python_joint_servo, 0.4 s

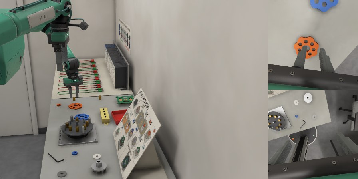R joints 124 65 -100 128 114 -98 63, 410 -287 510, 0 0 -100, 0 -100 0, 110. L joints 61 77 -104 125 -123 60 -6, 348 378 98, 0 -1 -100, -89 -45 0, 30. Torso joints 817. Base. Camera 609 -1414 843, 6 93 -37, 100 -6 1
right.servo_j([2.173, 1.139, -1.748, 2.231, 1.997, -1.710, 1.100])
right.gripper.move(0.110)
left.servo_j([1.060, 1.349, -1.822, 2.177, -2.148, 1.044, -0.103])
left.gripper.move(0.030)
torso.move(0.817)
base.move(0.000, 0.000, 0.000)

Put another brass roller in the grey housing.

right.servo_j([2.172, 1.138, -1.749, 2.229, 1.996, -1.710, 1.099])
left.servo_j([1.002, 1.511, -1.827, 2.017, -2.036, 0.869, -0.466])
